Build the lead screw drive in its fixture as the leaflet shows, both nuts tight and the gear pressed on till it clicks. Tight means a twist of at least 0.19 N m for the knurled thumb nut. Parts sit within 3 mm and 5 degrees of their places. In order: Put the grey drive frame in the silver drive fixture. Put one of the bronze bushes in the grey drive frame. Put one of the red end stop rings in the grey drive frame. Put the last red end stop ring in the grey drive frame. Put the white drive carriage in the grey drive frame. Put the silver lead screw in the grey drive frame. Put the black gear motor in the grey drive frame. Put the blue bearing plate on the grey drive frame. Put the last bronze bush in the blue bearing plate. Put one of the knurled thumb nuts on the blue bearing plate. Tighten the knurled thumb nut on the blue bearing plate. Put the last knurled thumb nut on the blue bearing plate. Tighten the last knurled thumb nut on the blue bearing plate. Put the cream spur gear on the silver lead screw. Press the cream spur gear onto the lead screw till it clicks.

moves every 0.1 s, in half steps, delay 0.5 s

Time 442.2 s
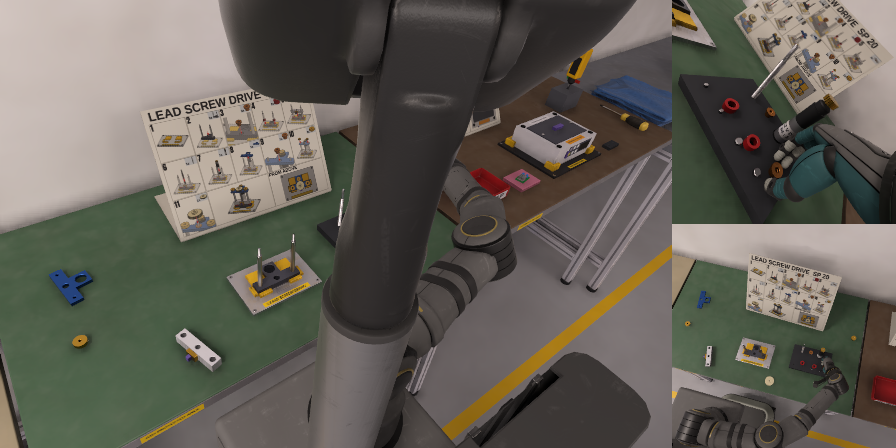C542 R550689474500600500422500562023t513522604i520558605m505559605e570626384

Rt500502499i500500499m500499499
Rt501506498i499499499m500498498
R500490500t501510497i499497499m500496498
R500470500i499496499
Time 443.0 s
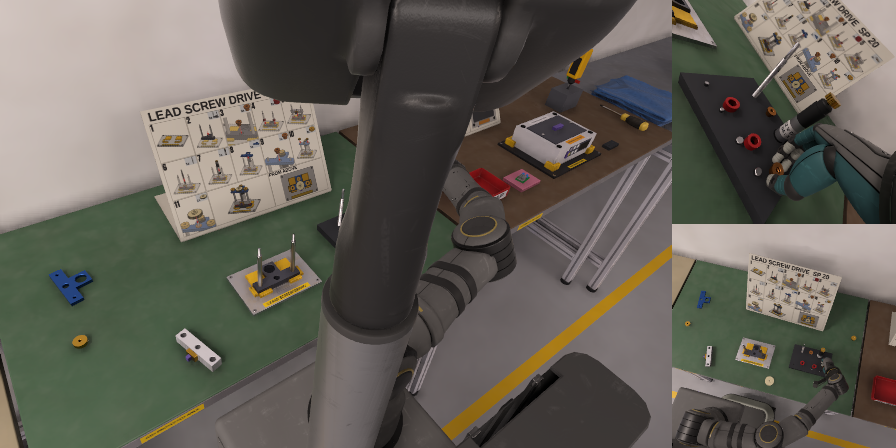C542 R550690475500600500422500562012t513527604i520552605m506551605e570626384

R497396500
R497432500
hold
hold
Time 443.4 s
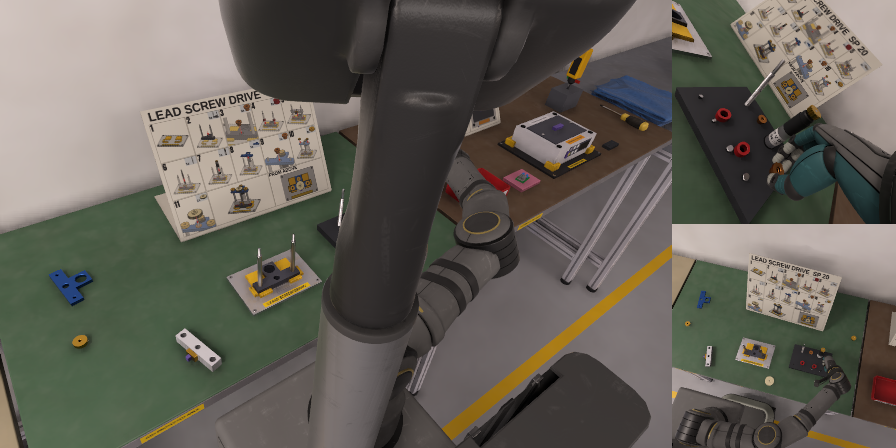C542 R550678475500600501422500562011t513527604i520551605m505551605e569621383

hold
hold
hold
B493499500
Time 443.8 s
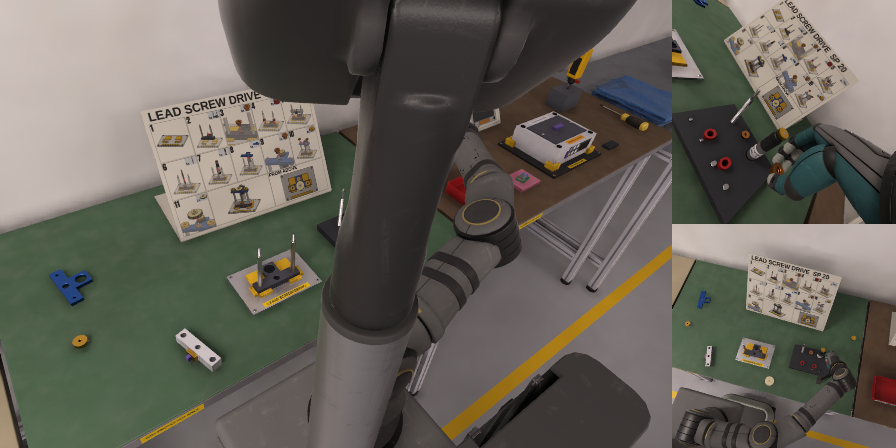C542 R550665475500600501422500562011t513527604i520551605m505551605e567616382

B480496500
B466494500
R506496495 B454491500
B444490500
B438488500
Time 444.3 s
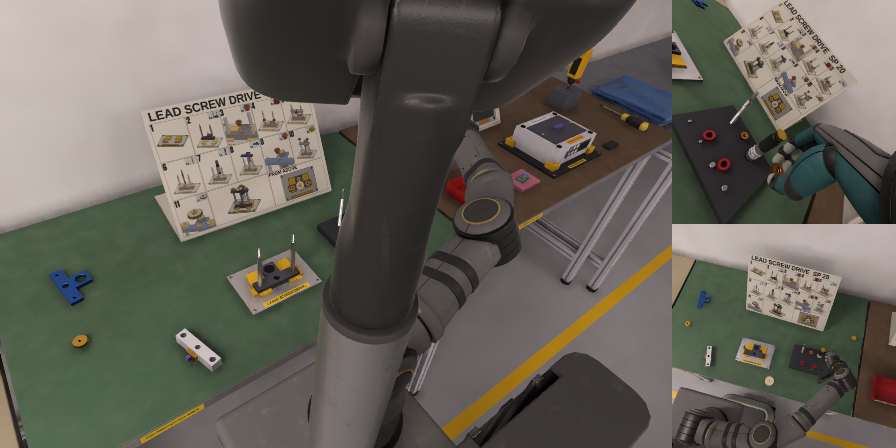C542 R550665475500600500422500562011t513527604i520551605m505551605e568616382

B436488500
B437488500
B443489501
B452491501
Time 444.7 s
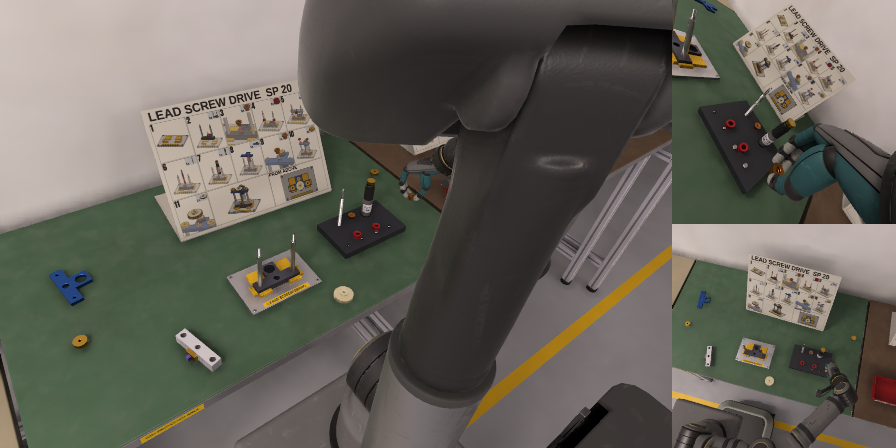C542 R563665462500600500422500562011t513527604i520551605m505551605e581616370

B463493500
B476496500
hold
hold
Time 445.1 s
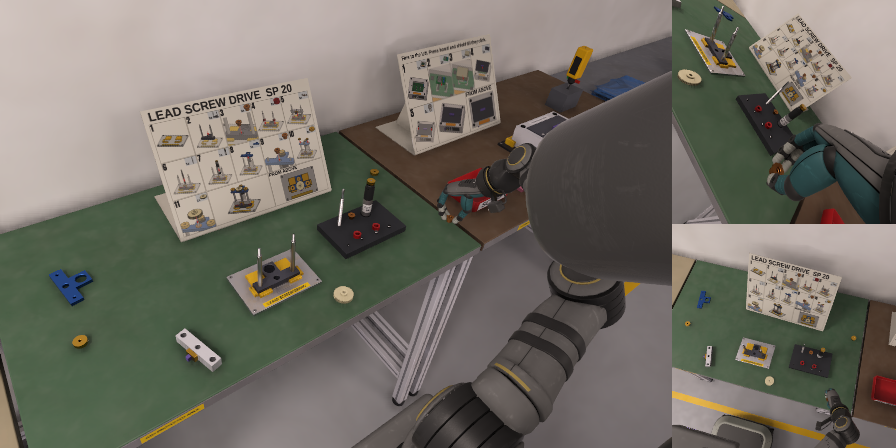C542 R582665444500600501422500562011t513527604i520551605m505551605e600616352

hold
hold
hold
hold
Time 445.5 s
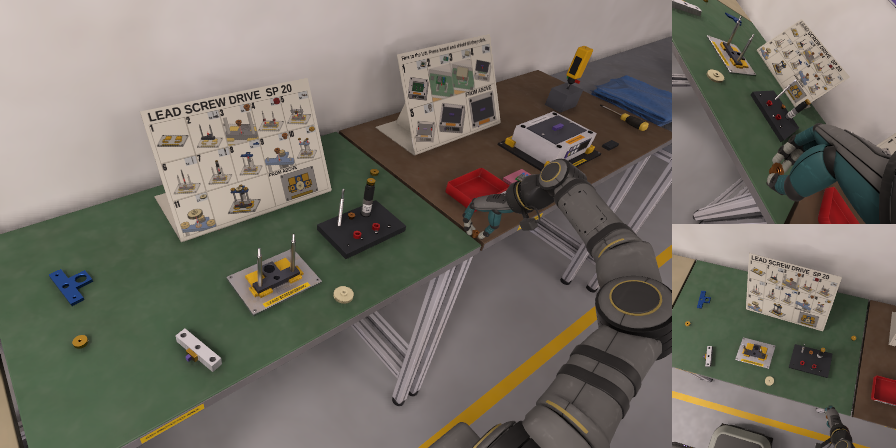C542 R590665437500600501422500562011t513527604i520551605m505551605e607616345

hold
R498502501
R500512500e500512500
R500528500e500530500
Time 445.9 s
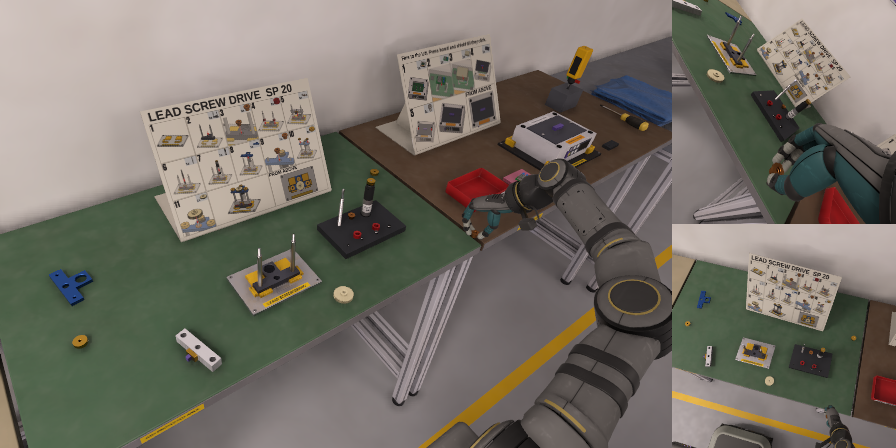C542 R590665437500600501422500562011t513527604i520551605m505551605e607616345

R500548500e500548500
R497562500e502558499
R497568500e502560499
R497566500e502560499
R500558500e500558500
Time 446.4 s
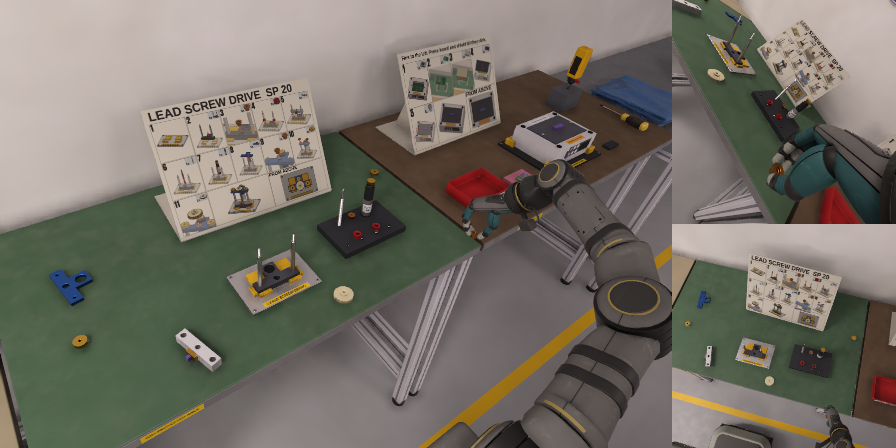C542 R590667437500600501422500562011t513527604i520551605m505551605e607617345

R498544501e497554500
R498526501
hold
hold
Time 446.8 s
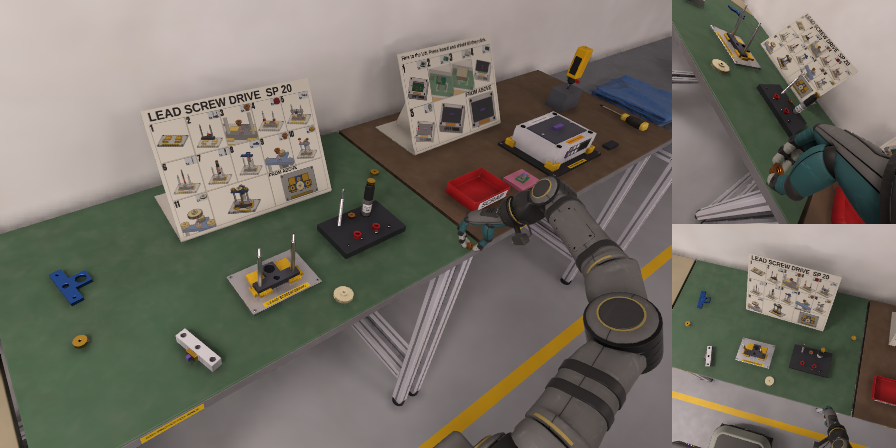C542 R589677437500600500422500562011t513527604i520551605m505551605e608627345

hold
R471498495500504500500
R438492490500508500500
R398480484500514500500
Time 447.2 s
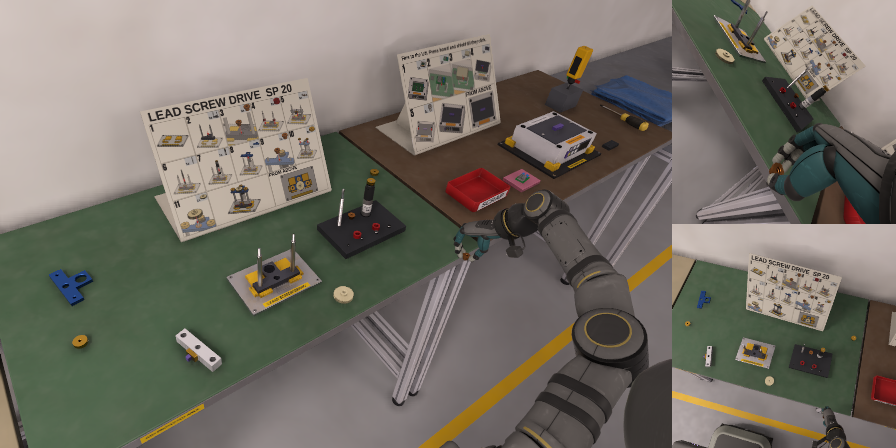C542 R589682437500600501422500562011t513527604i520551605m505551605e607634345

R370468478500520500500
R353460476500526500500
R346454474500532500500e444414478
R344452474500534500500e427412482
R342450472498536501500
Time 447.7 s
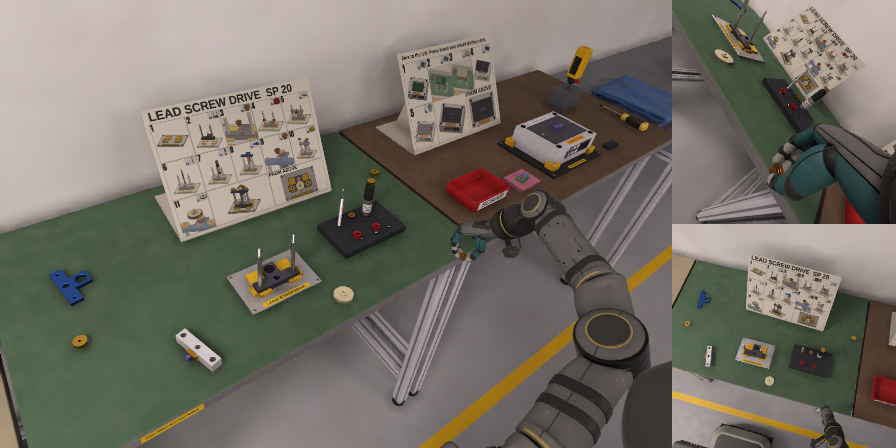C542 R584682437500600501423500564011t513527604i520551605m505551605e607630343

R342450472498538501500
R344450474500540503500
R344450474501542502500
R344450474501542502500
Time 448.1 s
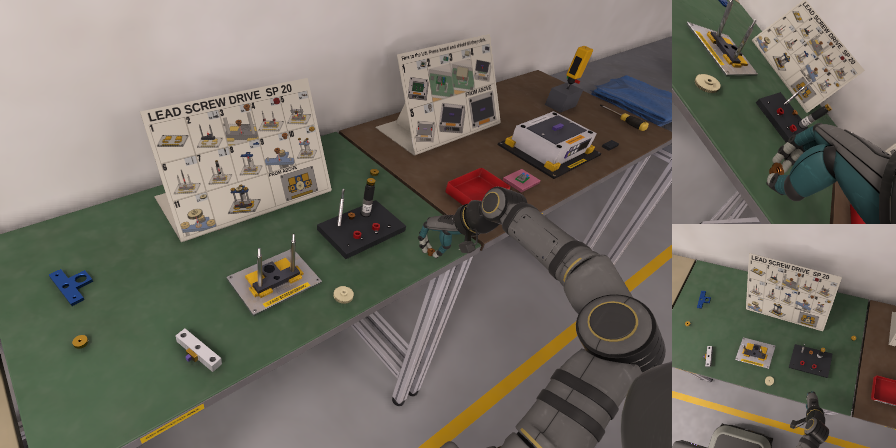C542 R562676433501600500434500575011t513527604i520551605m505551605e599616340

R342454475501540502500t499509498i500496500
R340456476501538502500e401492507
R340464476501536502500
R342476475500532500500
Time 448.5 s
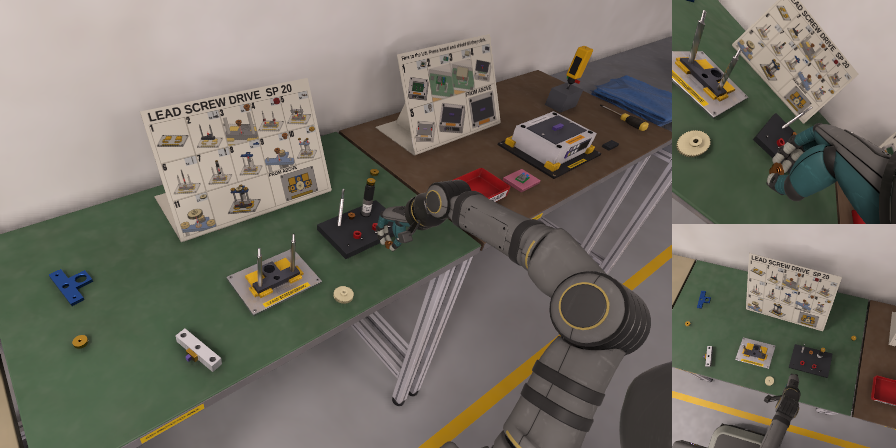C542 R536668429501600500451501587011t513527604i520551605m505551605e581603338

R355500475500528500500
R376528479500522500500
R415566486503516500500
R453598492
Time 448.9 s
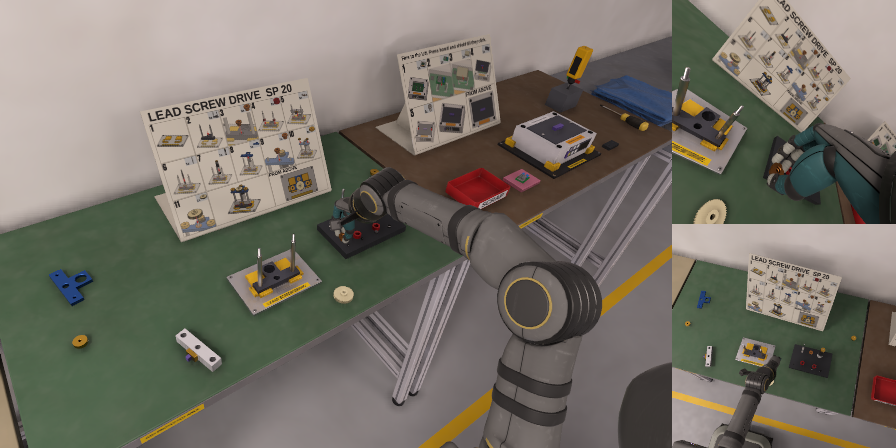C542 R511661425500600500471500596011t512527604i520551606m505551605e564601338

R482614497t502509497
R493616498e486526524
R499596498498500501500
R500574500
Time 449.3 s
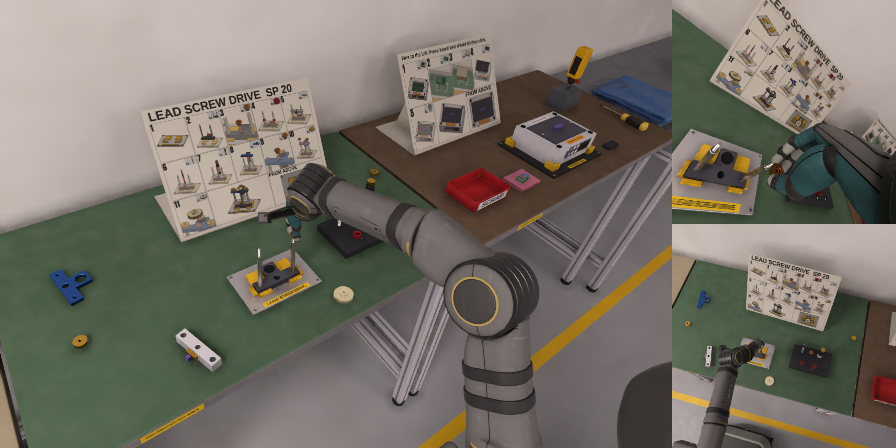C542 R489661421500600499486501599011t511527604i520551606m505551605e551605343

R503550500
R500532500
R502518499
R500508500
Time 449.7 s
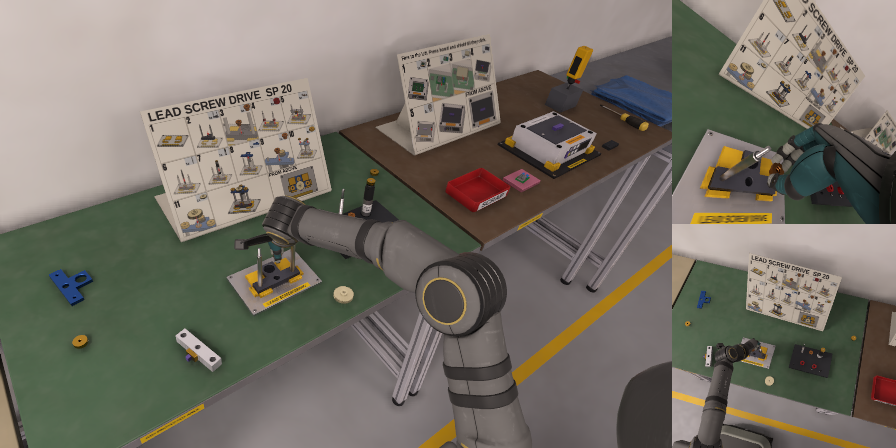C542 R485679420500600500488500599011t512528604i520551606m505551605e547609346

hold
hold
hold
R501500502501500502500
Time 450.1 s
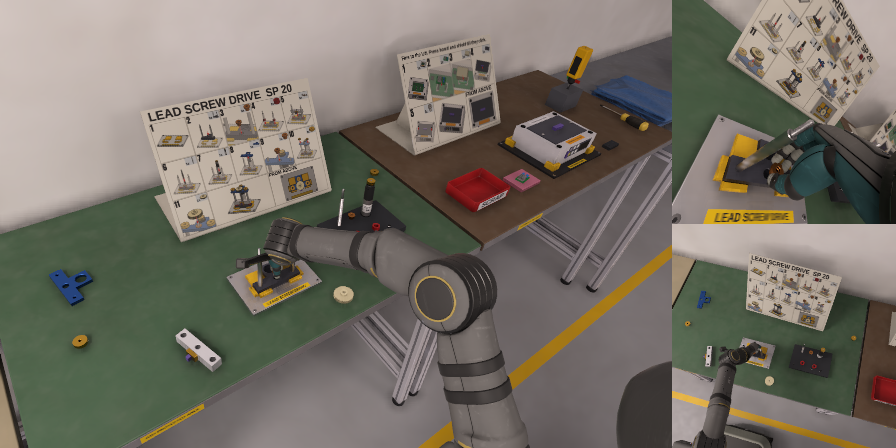C542 R485687420500600500489500599011t512528604i520551606m505551605e546611348

R501502502504500502500
R501504502i499495498
R501506502502500503500
R501510502
R501512502t501507498i499497498m500496498
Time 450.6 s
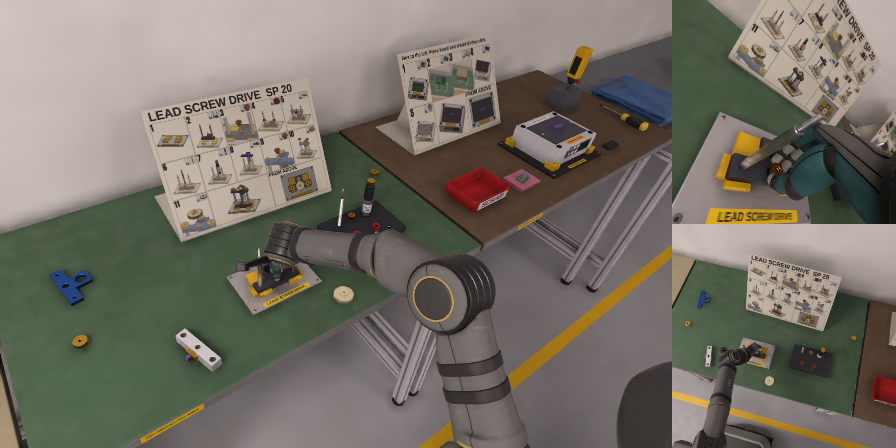C542 R484688420500600500488500599011t512528604i520551606m505551605e546612348

Rt500502500i500499500m500499500
Rt500499500i500501500m500501500
Ri500501500m500501500
Rt500498500i500502500m500502500
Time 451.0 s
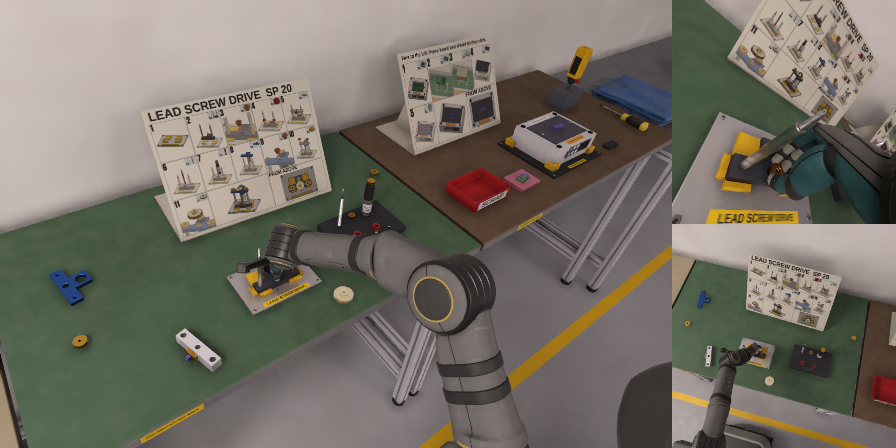C542 R484689420499600501488499599011t512527604i520551605m505551605e546611347

Rt500497500i500502500m500503500
Rt500494500i500506500m500506500
Rt500493500i500507500m500507500
Rt500496500i500507500m500507500
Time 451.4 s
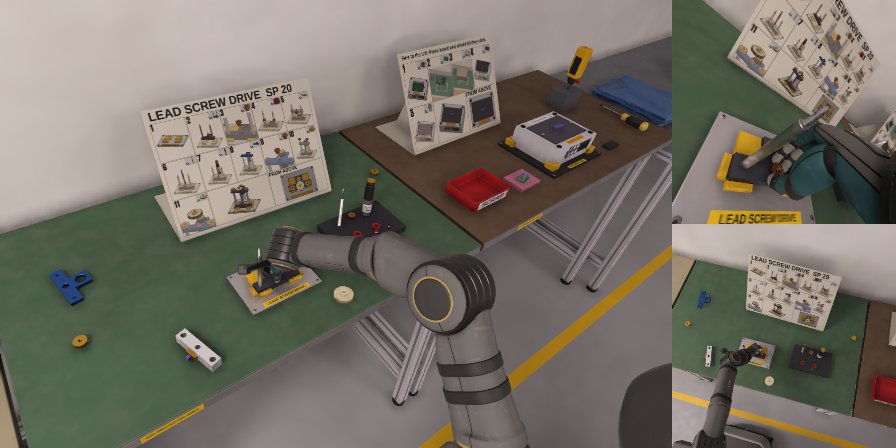C542 R484689421498600501488498599012t512527604i520552605m505552605e546611348

Ri500506501m500505501
hold
hold
R502480499i500499500
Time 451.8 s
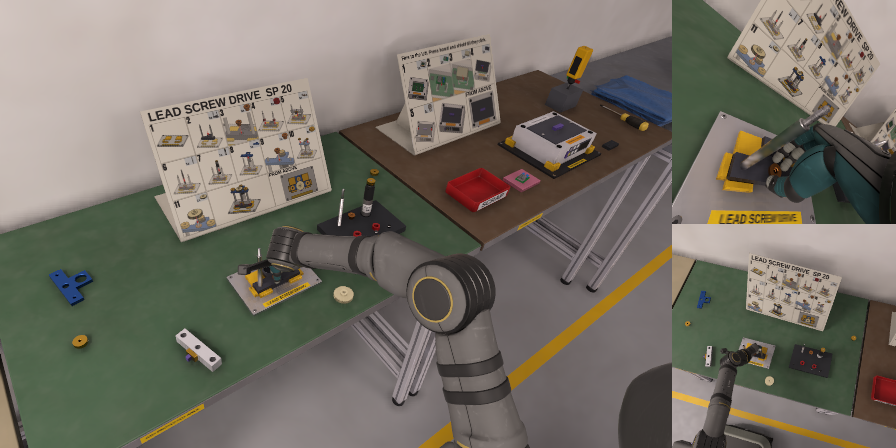C542 R484690421498600501488498599019t512523604i520555605m505555605e546611347

R502454499i500497500
R503412500m501500501
R503378500m500498500
R503356498
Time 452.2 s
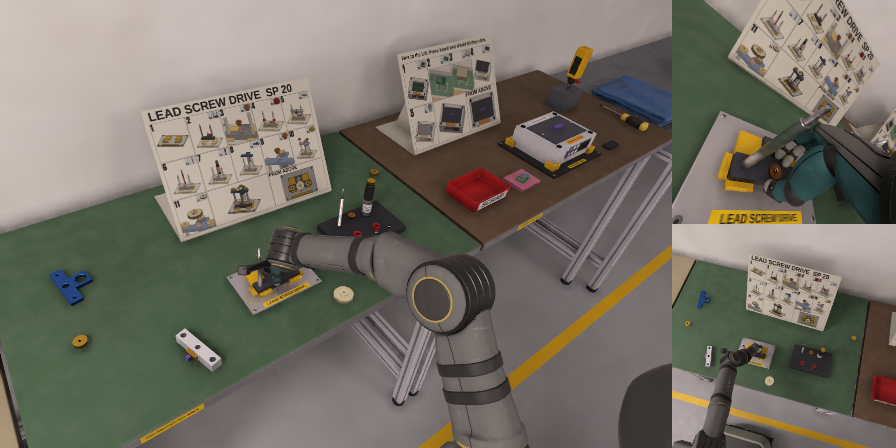C542 R484690421498600502488498599028t512520604i520561606m505559605e546611347

R504354499
R512374506500504500500m500499500e516484485
R527400517500510503500
R558434544499522508500
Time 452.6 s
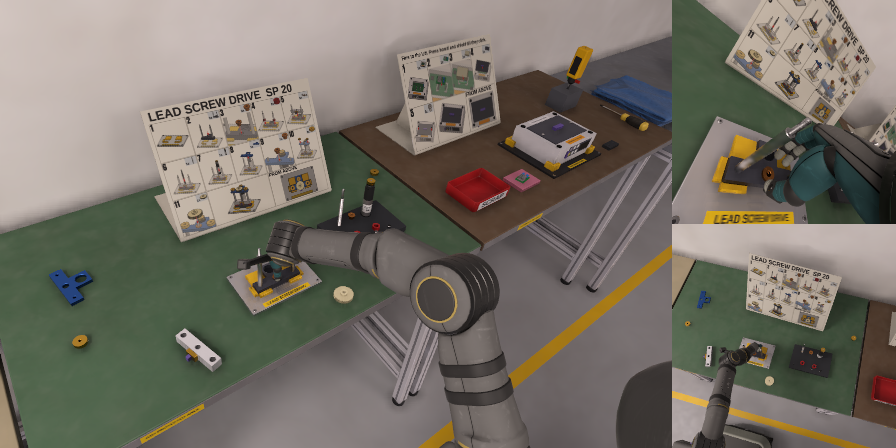C542 R485682420498600501488498599027t512520604i520559606m506560606e548608345

R590462571500534516500t500499501i500502500m500502500
R615490593499546521500
R629510601501556527500
R635526605505564529500
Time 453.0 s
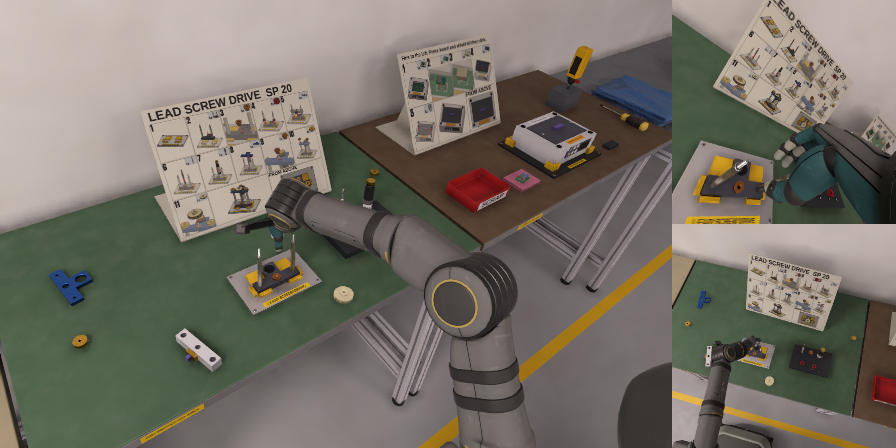C542 R486660421498600502489498599026t512520604i520559606m505559605e550605342

R635536605508570529500
R631548603511572530500e521532537
R627558598515572529500e517538540
R620572593517570528500
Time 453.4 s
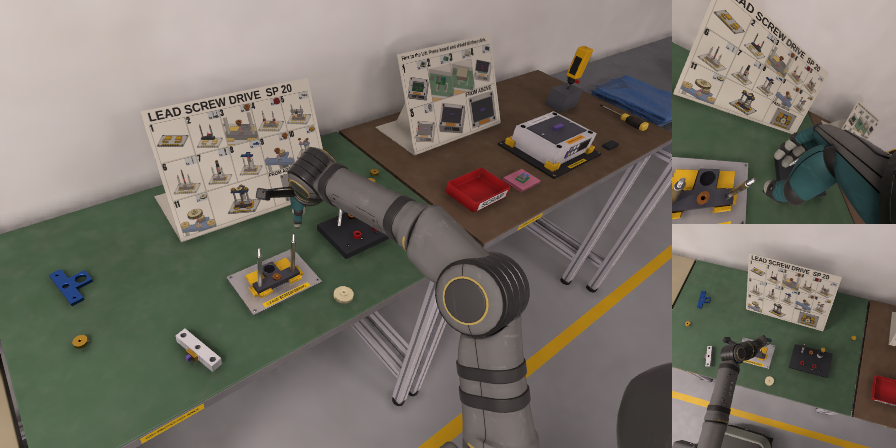C542 R499653432490599502508499600028t512519605i520560606m505560605e555606344

R614586588519564523500
R594598573518556519500
R573604557516544513500
R546594535512530508500
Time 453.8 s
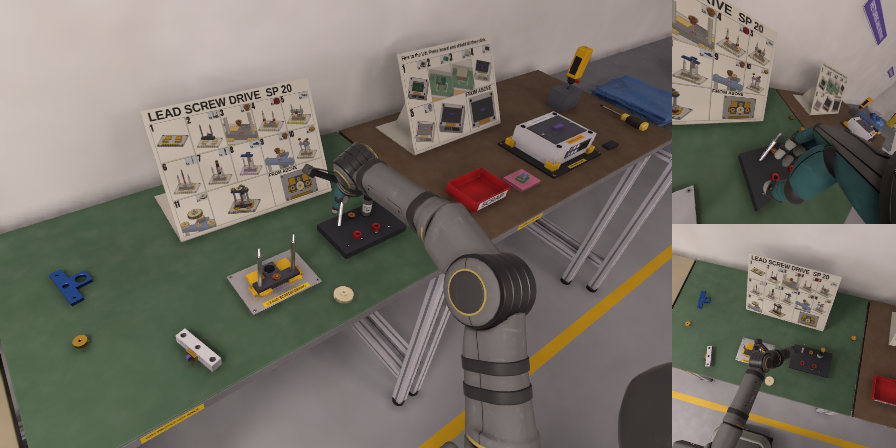C542 R520659448476596513545500589029t512519605i520560606m505560605e558610349

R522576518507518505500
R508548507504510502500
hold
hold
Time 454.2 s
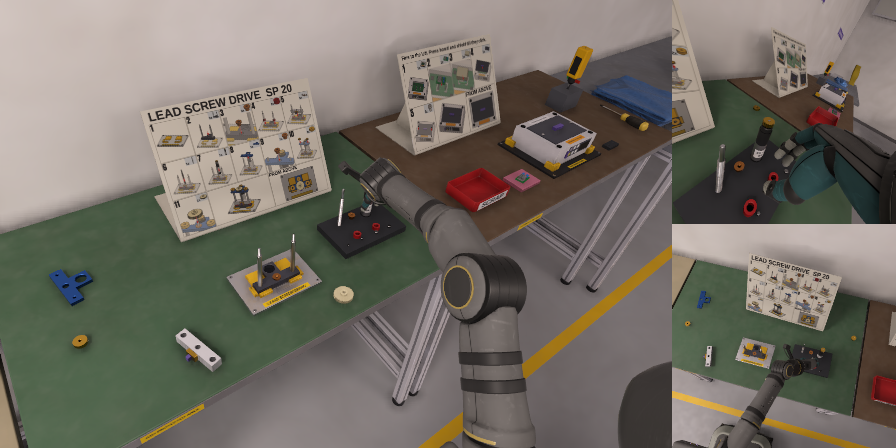C542 R537673463471591531573500568029t512519605i520560606m505560605e558619356

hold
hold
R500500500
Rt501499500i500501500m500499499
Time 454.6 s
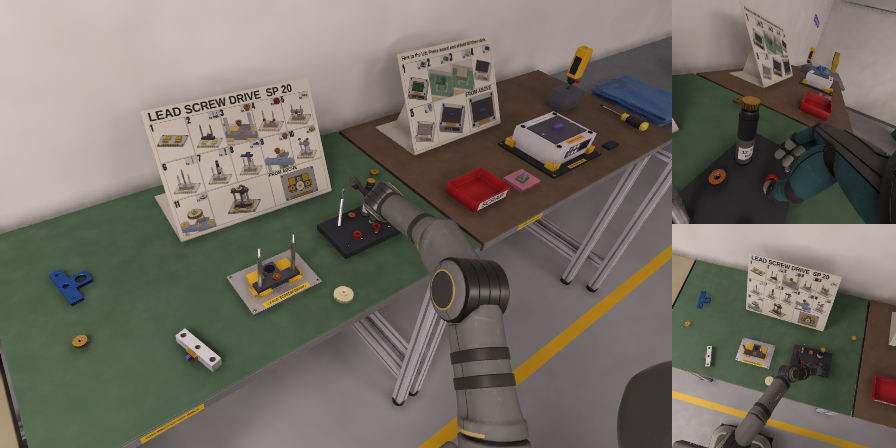C542 R542684466472588537580500560029t512519605i520560606m505560605e557623359

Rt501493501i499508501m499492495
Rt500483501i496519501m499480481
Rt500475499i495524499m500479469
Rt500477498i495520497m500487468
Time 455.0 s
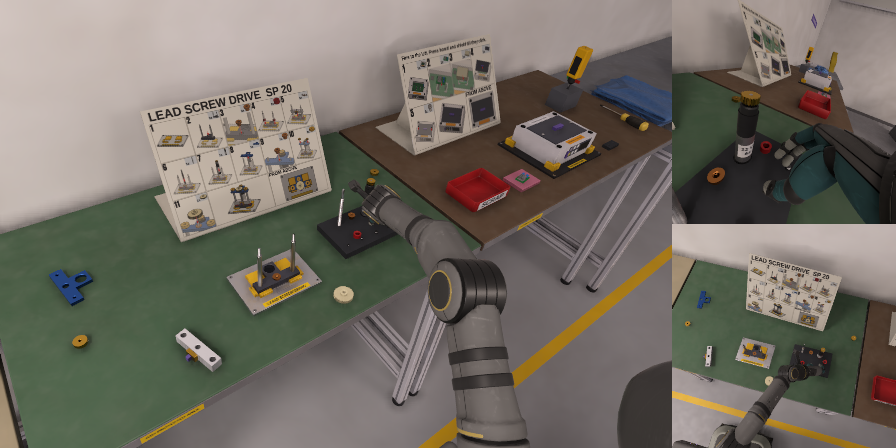C542 R542685466472588538580500559029t512519605i520560606m505560605e556623359

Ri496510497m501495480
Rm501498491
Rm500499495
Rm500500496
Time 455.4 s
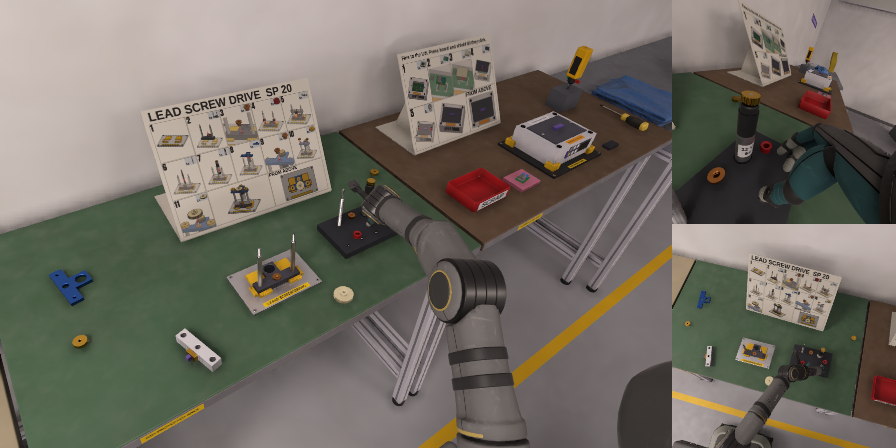C542 R542685466472588538580500559043t513504606i517579607m504541586e556623359

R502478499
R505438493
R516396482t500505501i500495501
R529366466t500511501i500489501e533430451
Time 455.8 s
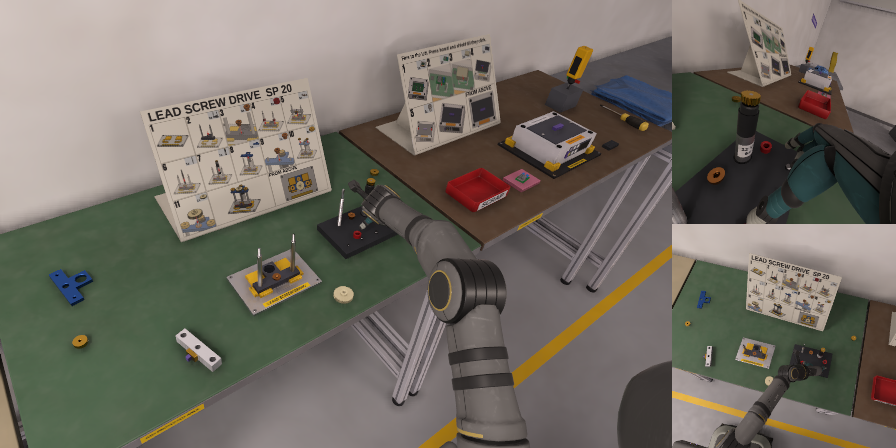C542 R542685466472588538580500559059t513490603i513587604m505536565e556623359

R543370448t500515501i500488500
R551392439t500513500
R543428445t500512500i500492499
R528462465t500513500i500489500
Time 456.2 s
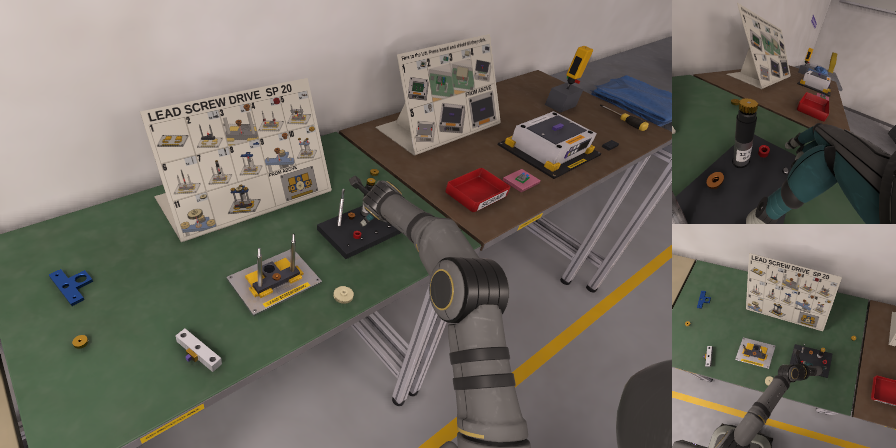C542 R542678465472588538580500559058t513491604i513586605m505536563e557620357

R513484484t500504500i500493500
Rt500507500i500493500m500500499
Rt500499500i500498500
R500500500t500503500i500496500
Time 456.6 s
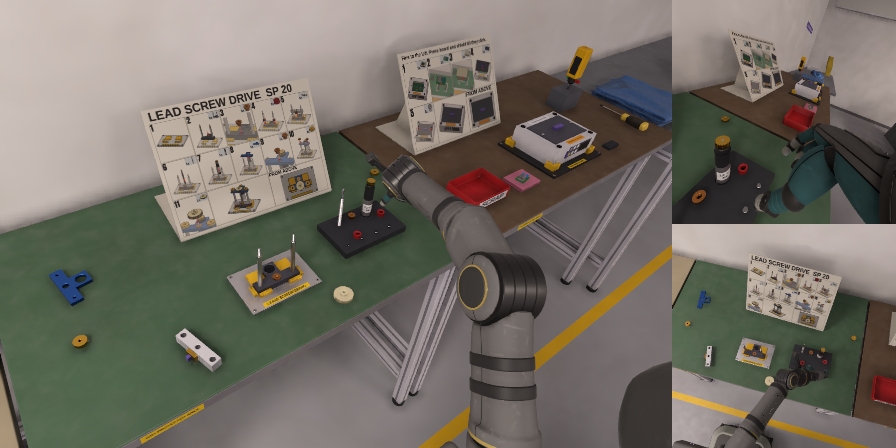C542 R550659457472588538580499559035t513507604i513573605m505536563e563608347

Rt500504500
Rt500509499i500491499 B503499500
Rt500501500i500499500 B514494500
Rt500504499i500496499 B529488500
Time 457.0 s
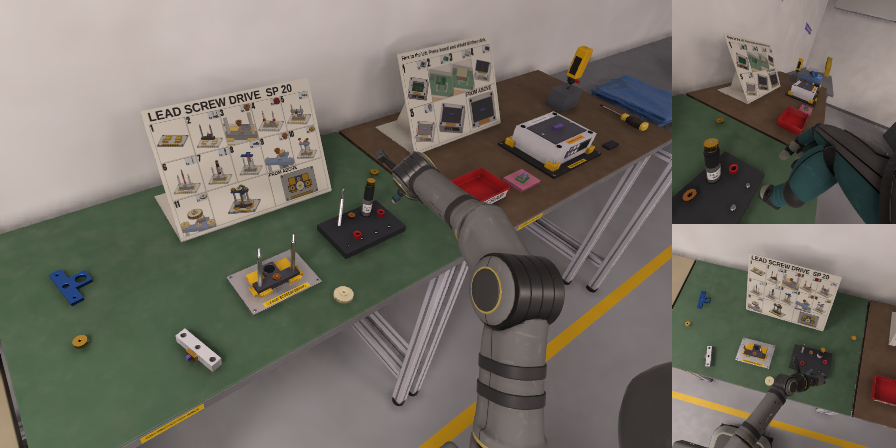C542 R551657455472588538580500559023t513514605i513563605m505536562e564606344

Rt500499500i500503500 B542482499
B547480499
B544482499
B533486500
B517493500
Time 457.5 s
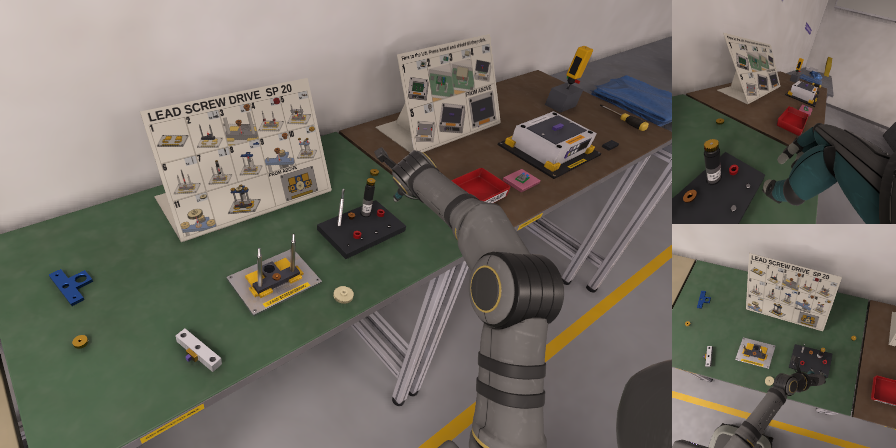C542 R551657458472588538580499559015t513519604i513558605m505536562e562606350

hold
hold
hold
hold
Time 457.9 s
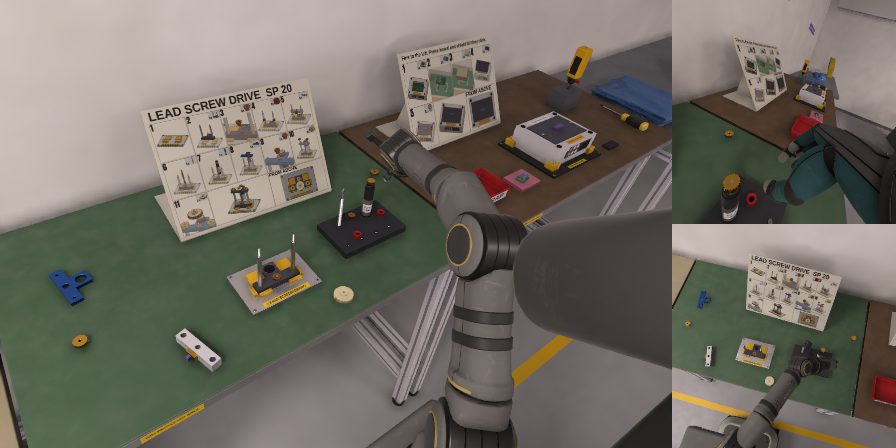C542 R546658478472588538581500559016t513519604i513560605m505536562e558606368

hold
hold
R500526500
R497552500
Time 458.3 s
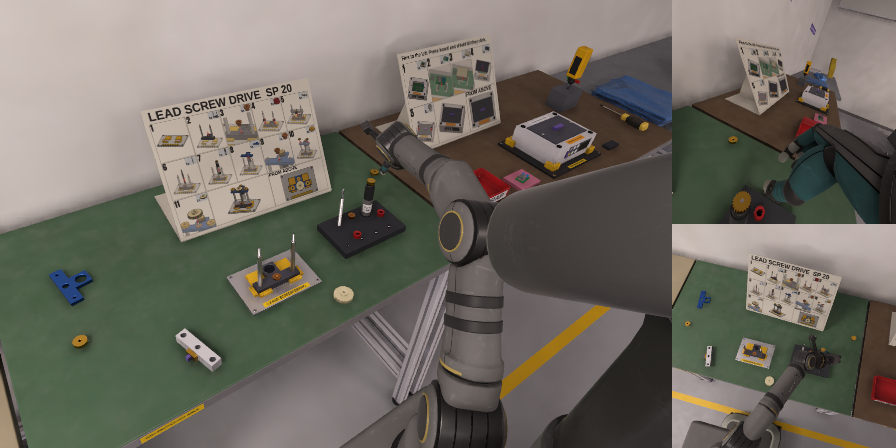C542 R545657480472588538581500559016t513519604i513560605m505536562e558606369

R497576500
R497584500
R500588500
R500590500
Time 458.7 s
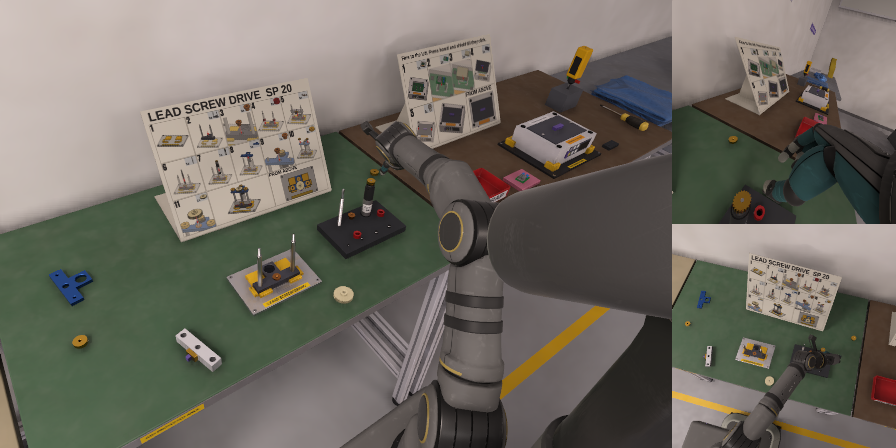C542 R545658480472588538581500559016t513519604i513560605m505536562e558606370

R500590500
R499588498
R502576499
R502562499t500502500i499499500
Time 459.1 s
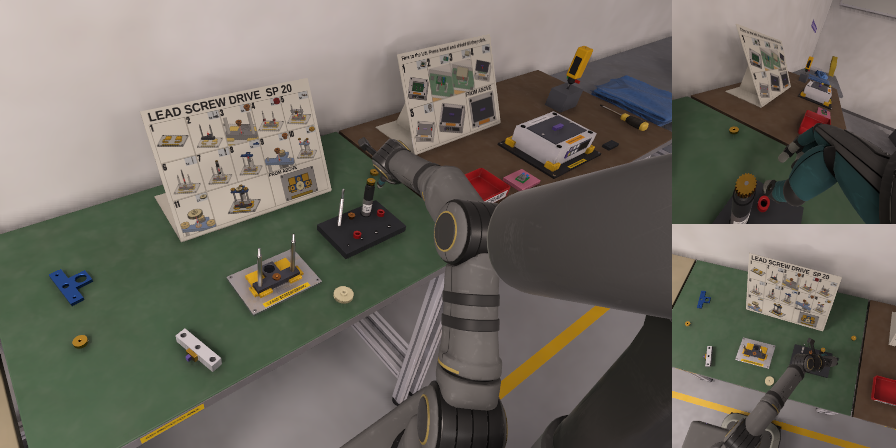C542 R545671480472588538581500559016t513519604i513560605m505536562e556608372

R500540500t500504500i499497500
R498522501t500504500e503508508
R500510500t500504500i500497500e505504503
Rt500503500i500496500
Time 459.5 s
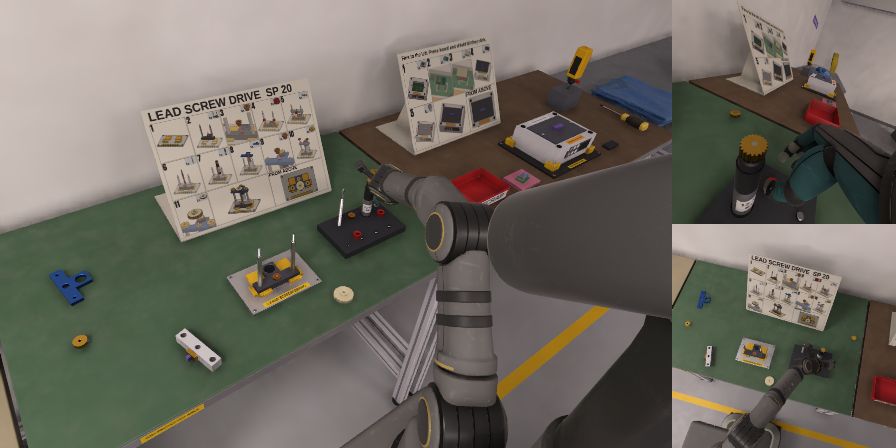C542 R545685480472588538580500559017t513519604i513560605m505536562e554611375

Rt500503500
R500502500i500496500
Ri501498500
Rt500506499i501494499m500500498
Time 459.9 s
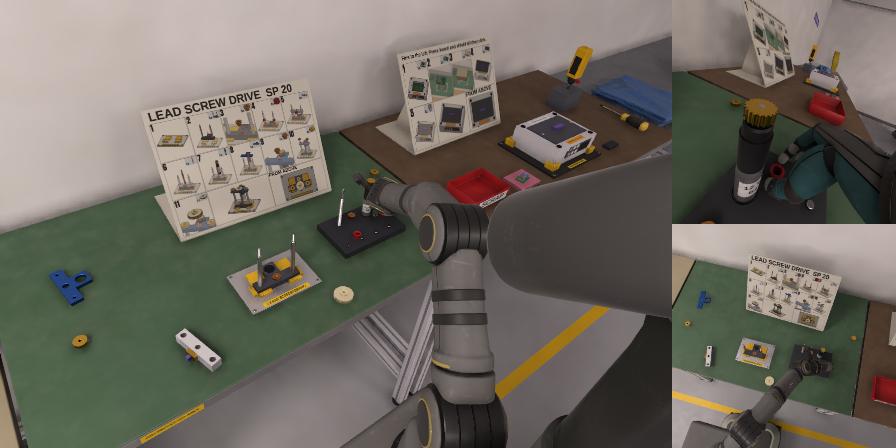C542 R545690480472588538581500559011t513523604i513558605m505536562e553613377

Rt500508498i501493498m500500497
Rt500509498i501492498
R500486500i501494498m500500497
R502462499t500509497i501493498
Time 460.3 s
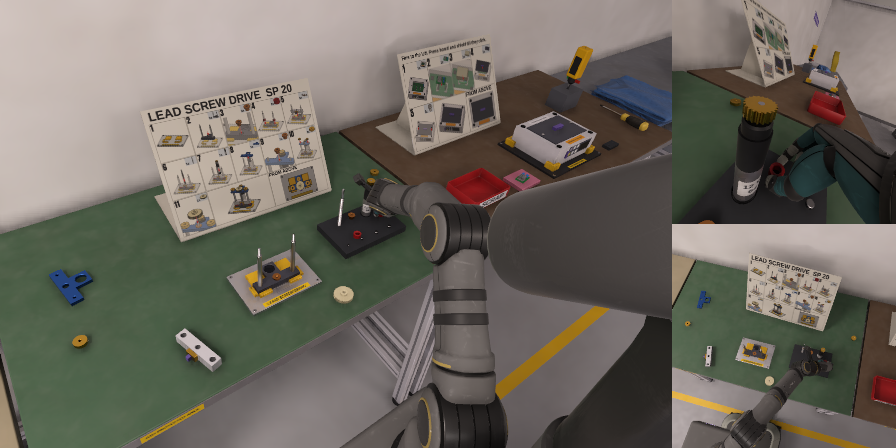C542 R545690480472588538581500559008t513525604i513555605m505536562e554613377

R503434482500498500500t500507498i501494498m500500497
R506416457500496500500t500503499i500497499
R494408425500494500500t500502499i500498499m500500498
R470406401500492500500i500497499m500501499
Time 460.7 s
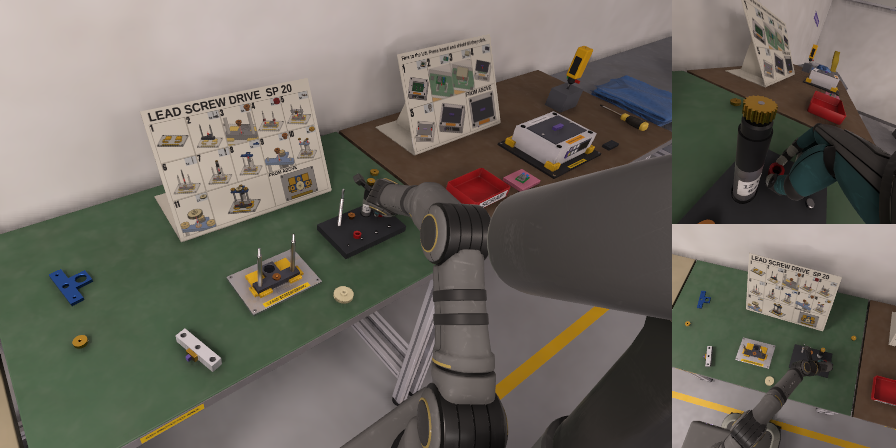C542 R545690480472588538581500559006t513526604i513553605m505536559e554613377

R442410388500490500500t501504499i501495499
R417420382500488500500t501506499m500501499
R397432383498486501500t501507498i501494498
R383442386497486500500t501508498i501493498m500500498
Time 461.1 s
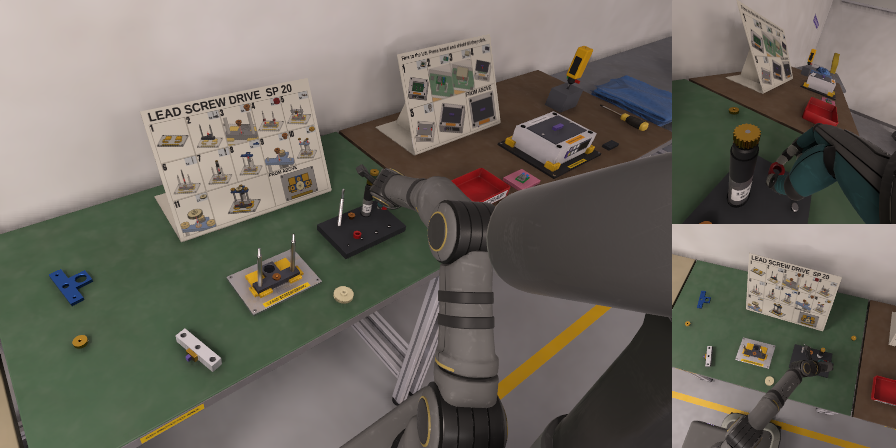C542 R546679474472588538580500561006t513526604i513554605m505536556e555606370

R374452390497486500500t501508498i501491498
R368460393497486500500m500500499
R364468396497484500500t501509498
R361472399497484500500t501510497i501491497
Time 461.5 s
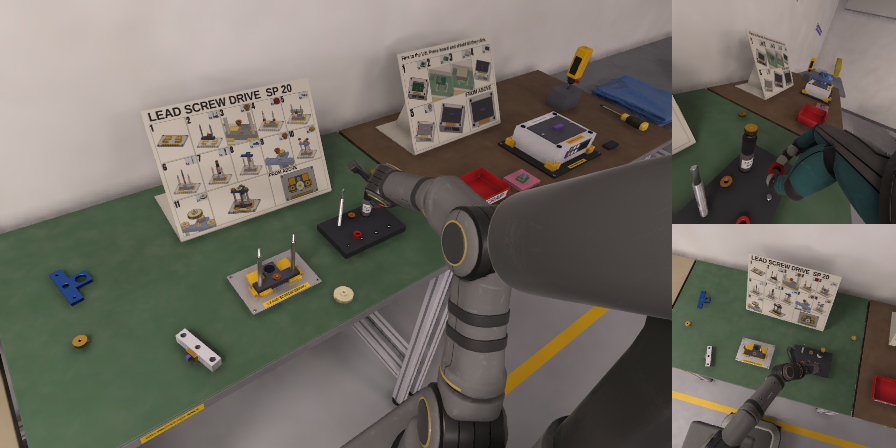C542 R535665456469588537576499565006t513527604i514554605m505538555e554595352

R357480401500486500500
R357486404500486500500
R362496410500488500500t501508498i501492498
R372508420498490501500t501504499i500495499
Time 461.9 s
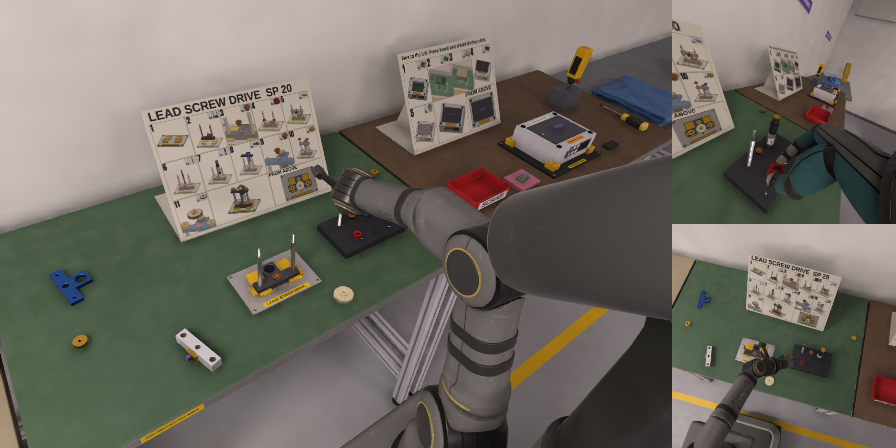C542 R514658439467588533571500571006t514527604i514553605m505537553e551591340

R396522437t501503499i500496499m500500501
R430534456498496501500m500500502e476512534
R461534477t500504499
R483522491500498500500m500500502
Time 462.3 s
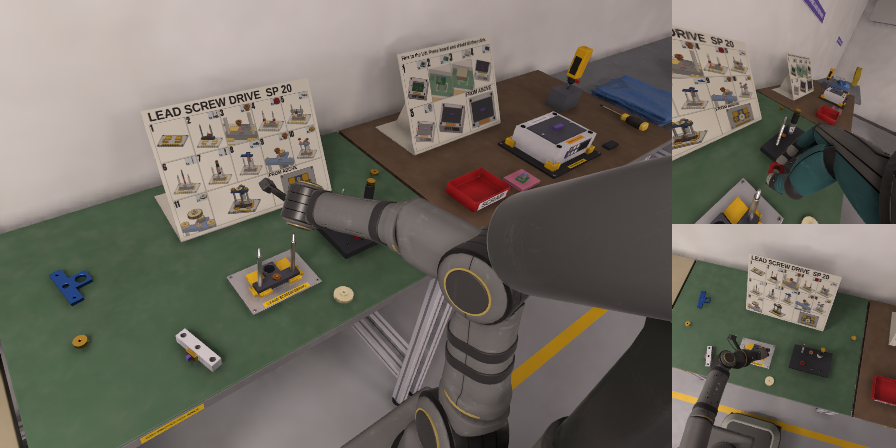C542 R491655423465588531565499576005t514527604i513553605m505537553e549591338

R496510498
hold
hold
hold
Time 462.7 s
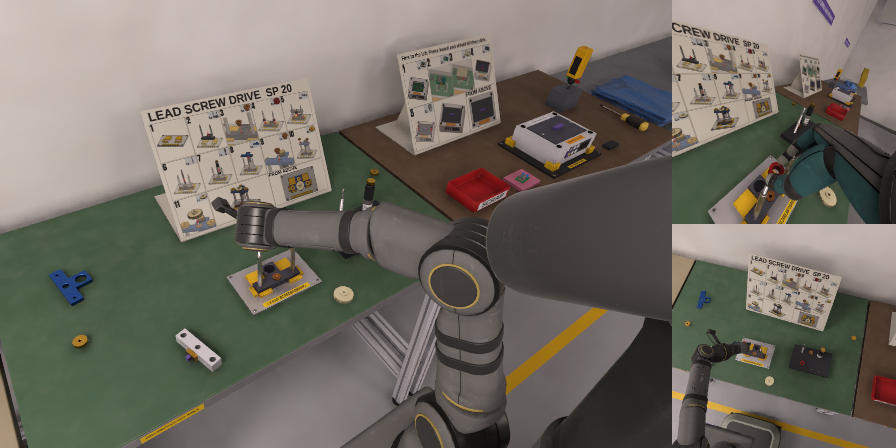C542 R477660415464588529563500578006t514526604i513554605m505537555e544593343

hold
hold
hold
R501500504
hold
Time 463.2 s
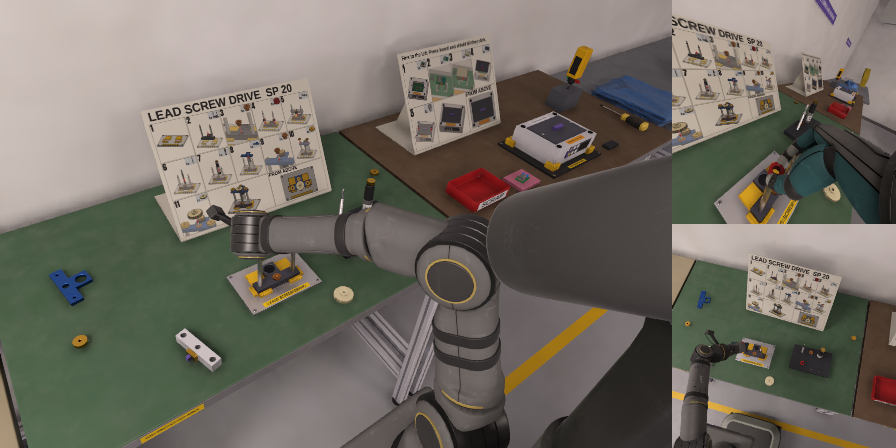C542 R477661414463588529562500578006t514526604i513554605m505537556e544593344

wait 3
R500500500
R502502499
R502510499
R502518499
R500526500
R500532500
R500536500
